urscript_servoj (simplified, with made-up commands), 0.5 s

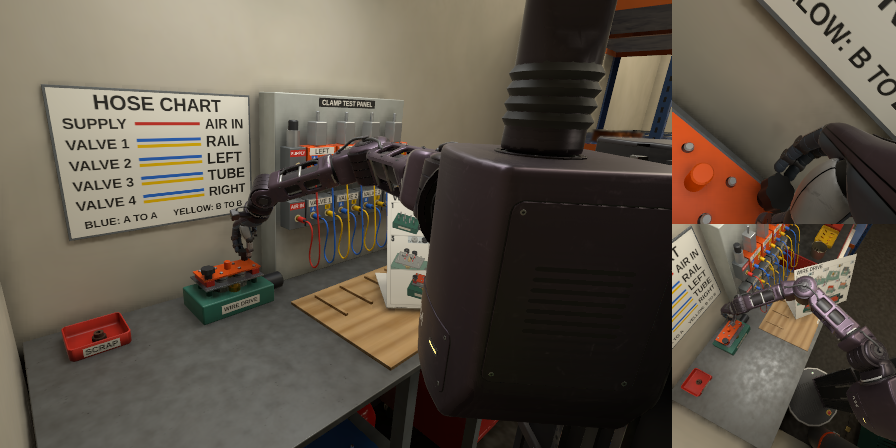R joints 96 77 -119 71 67 -44 57, 478 -584 122, -1 0 -100, 69 -72 -1, 37, tips 12 14 104, 20 65 106, 6 64 105, -8 33 53, -18 33 47. Torso joints 735. Base. Camera 203 325 497, 4 -95 -30, -100 -5 4
servoj([1.6761, 1.3407, -2.0713, 1.2344, 1.1646, -0.7679, 0.9907])
rq_move(136)
set_thumb([0.012, 0.014, 0.104])
set_index([0.020, 0.065, 0.106])
set_middle([0.006, 0.064, 0.105])
set_ring([-0.008, 0.033, 0.053])
set_little([-0.018, 0.033, 0.047])
set_torso([0.735])
set_base([0.000, 0.000, 0.0000])

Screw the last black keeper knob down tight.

servoj([1.6192, 1.3780, -2.0094, 1.1402, 1.5800, -0.5890, 0.2589])
rq_move(137)
set_thumb([0.013, 0.015, 0.104])
set_index([0.020, 0.064, 0.106])
set_ring([-0.008, 0.034, 0.056])
set_little([-0.018, 0.033, 0.048])
set_base([0.000, 0.000, 0.0001])
